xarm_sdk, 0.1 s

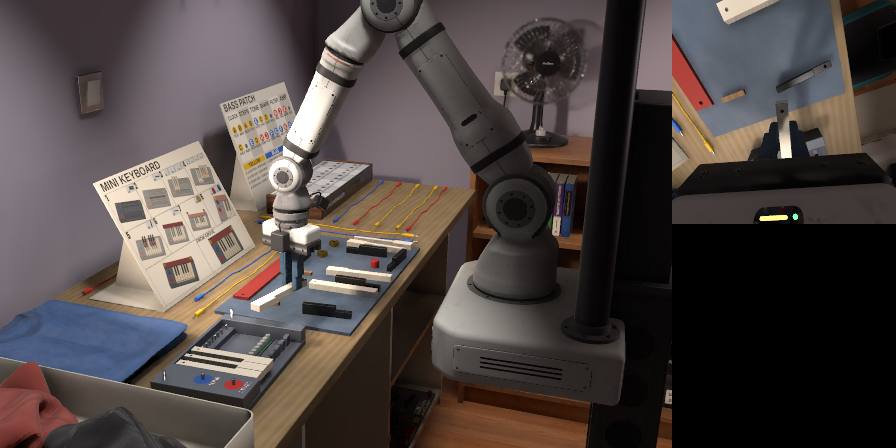R 490 -10 95, 0 0 -100, -95 30 0, 15. Base. Camera -66 1389 718, 30 -90 -32, -95 -32 0
arm.set_servo_cartesian([489.5, -9.9, 95.0, -179.8, -0.1, -107.3])
arm.set_gripper_position(115)
base.move(0.0, 0.0, 0.0)

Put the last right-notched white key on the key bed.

arm.set_servo_cartesian([501.2, 24.5, 95.6, -179.8, -0.1, -88.8])
arm.set_gripper_position(0)
base.move(0.3, 0.0, 0.0)
